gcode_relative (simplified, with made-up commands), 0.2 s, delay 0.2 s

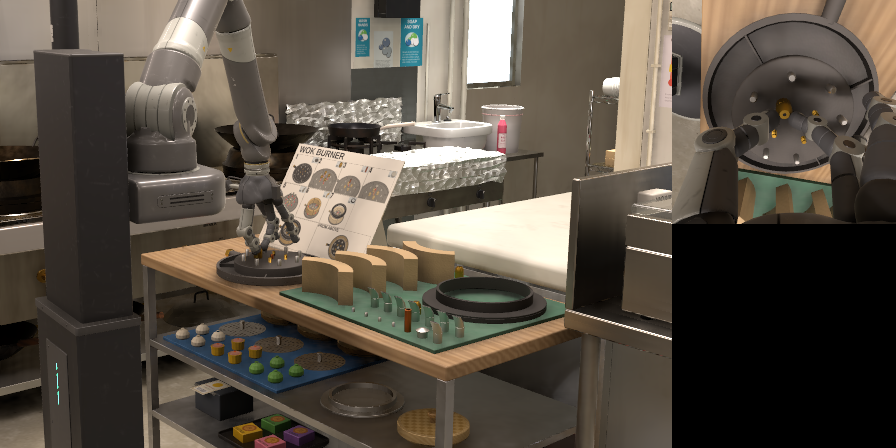R 450 296 73, 5 2 -100, 94 35 6, 9, tips 0 -17 175, 30 99 175, 0 15 176, -30 100 174. Camera -742 -1751 632, 56 80 -21, 82 -57 1

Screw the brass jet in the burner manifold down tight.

G91 G1 X-0.5 Y0.7 Z0.0 A-0.6 B0.0 C-24.7 S0.0
M100 (index) 0.0 1.1 -0.4
M100 (middle) 0.0 1.2 0.6
M100 (ring) 0.0 0.5 -0.4
